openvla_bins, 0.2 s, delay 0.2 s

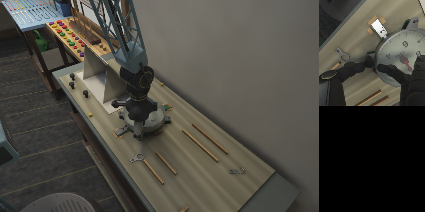R -72 93 842, -1 70 72, 9 -71 70, 29, tips 0 -29 159, 30 122 160, 0 24 160, -30 125 157. Camera 722, 1 -72 -69

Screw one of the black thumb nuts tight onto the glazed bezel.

122 123 133 128 128 128 29 128 129 127 128 128 128 128 128 128 128 128 128
